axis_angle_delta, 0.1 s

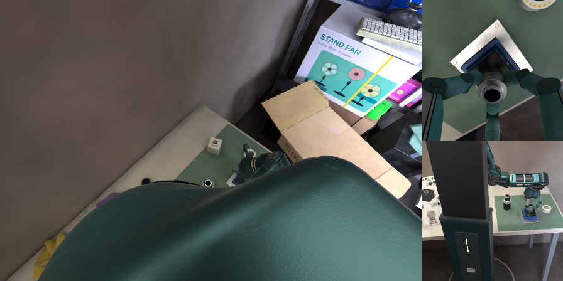R 188 -318 81, 0 0 -100, -84 -54 0, 35, tips 0 -25 153, 22 13 152, -23 13 153. Base. Camera 81 -40 915, 37 -28 -89, -61 -79 0

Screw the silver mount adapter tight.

position: -0.1 0.0 0.0; rotation: 0.01 0.01 -1.00 17.6; gripper: 1.8; thumb: 0.0 0.9 -0.4; index: -1.0 -0.6 -0.6; middle: 1.1 -0.6 -0.6
